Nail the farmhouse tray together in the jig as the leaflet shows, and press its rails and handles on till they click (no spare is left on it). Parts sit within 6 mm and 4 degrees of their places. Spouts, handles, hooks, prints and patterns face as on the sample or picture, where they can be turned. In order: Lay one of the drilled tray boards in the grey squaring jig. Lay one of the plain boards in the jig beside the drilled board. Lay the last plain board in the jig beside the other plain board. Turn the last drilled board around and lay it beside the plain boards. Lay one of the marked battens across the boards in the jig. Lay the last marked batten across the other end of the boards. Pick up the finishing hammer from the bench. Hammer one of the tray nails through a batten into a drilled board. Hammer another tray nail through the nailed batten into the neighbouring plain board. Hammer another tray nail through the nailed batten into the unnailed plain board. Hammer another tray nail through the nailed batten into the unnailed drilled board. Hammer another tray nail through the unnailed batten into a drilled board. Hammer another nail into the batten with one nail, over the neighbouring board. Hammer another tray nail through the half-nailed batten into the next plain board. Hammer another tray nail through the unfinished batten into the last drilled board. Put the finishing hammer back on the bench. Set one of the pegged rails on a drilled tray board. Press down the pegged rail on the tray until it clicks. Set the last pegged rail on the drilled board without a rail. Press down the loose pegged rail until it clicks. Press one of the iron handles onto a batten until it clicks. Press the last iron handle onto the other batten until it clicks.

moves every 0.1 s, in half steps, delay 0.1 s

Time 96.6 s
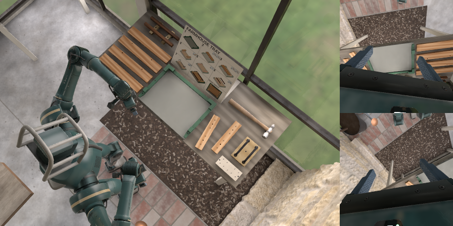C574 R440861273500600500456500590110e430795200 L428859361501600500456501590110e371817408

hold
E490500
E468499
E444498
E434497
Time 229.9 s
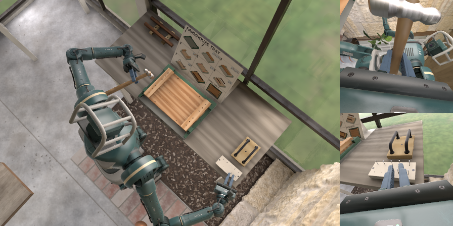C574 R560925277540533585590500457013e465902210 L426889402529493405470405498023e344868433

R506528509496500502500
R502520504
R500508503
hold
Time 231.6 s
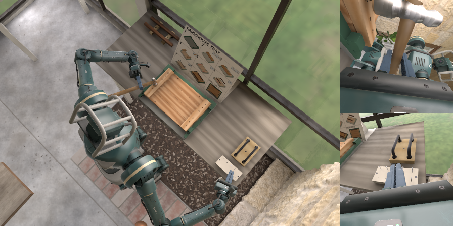C574 R559918282539536585591500459002e467897208 L431915402529503404500400497024e353874435

R423484572503482500500 L493462500503500490500
R419496577502480501500 L518648496504500551500
R423502582500480500500 L506540502496500512500
R423498579500480500500e510490497 L480352503497500445500
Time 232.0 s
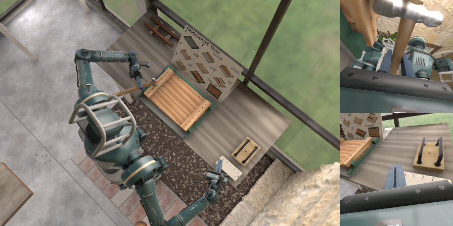C574 R542916298526536590596500472002e465895206 L431915402529503404500400497024e353874435

R417496573502480501500e518486499 L491464496503500490500
R419500574502480501500e523486502 L518650493504500551500
R423502582502480501500e532488507 L508540503496500512500
R423498579501480498500e544484511 L479352504498500446500
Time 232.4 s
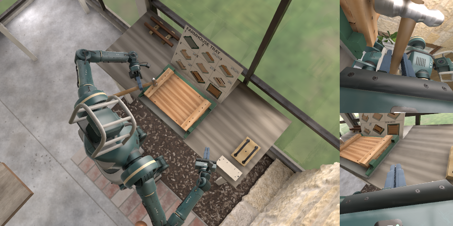C574 R525916315513536593599501486002e469893206 L431916401529503404500400497024e353875435

R419496574501480498500e554482515 L491462498503500490500
R420498575502480501500e559486525 L519648494504500551500
R425504579500480500500 L508540503496500512500
R422500577500480500500 L478352503497500445500
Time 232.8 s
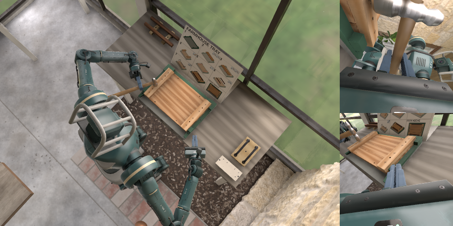C574 R507916332499535594600501501002e480889209 L431916402529503404500400497024e353875435

R419496571502480501500 L490464497504500488500e486482499
R419498574502480501500 L519652494504500551500e557540511
R423502582500480500500 L509540502496500512500
R421498578500480500500 L479352504498500446500
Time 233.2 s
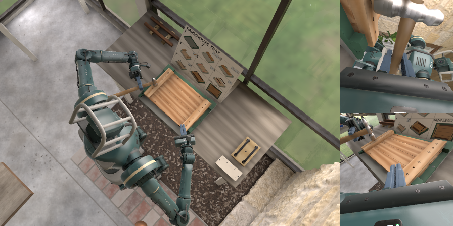C574 R492916346487535593599501514002e487900221 L430915402530504405500400496023e354875435

R419496571500480500500 L491464498503500490500
R422500574500480500500 L519650494504500551500e554544508
R424504580500480500500 L509542502496500512500e515508504
R421498575502480501500 L479352504498500446500
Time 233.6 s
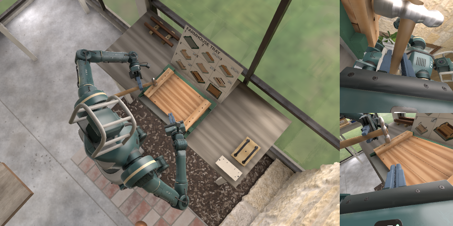C574 R473917365471535589595501531002e486916241 L431917402529503404500400497024e353875435

R418496569503480500500 L490462497503500490500
R423498569501482498500 L518652493504500551500
R439502567499484502500 L509544502496500512500
R451500548499488502500 L476330505497500438500
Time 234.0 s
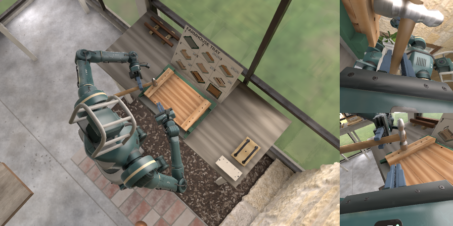C574 R456916381458534584590500544002e484925262 L431917402529503404500400497024e353876435

R470498520501494498500 L468324499499500442500
R492498504501498498500 L485432496499502474500
R503502502
hold
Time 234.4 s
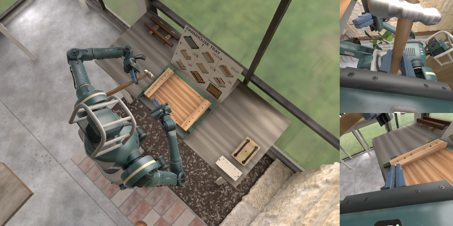C574 R451916386455534582588500548002e483926271 L427891402528494404470405497023e345869433

hold
hold
hold
hold
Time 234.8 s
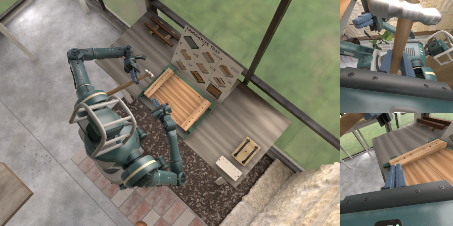C574 R451916386455534582588500548002e483926271 L427891402528493404470405498023e345869433

L504522498502502507500e514502505
L522638497505502549500e550532513
L534718495508500576500e578562513
L504544498500500513500e513512502
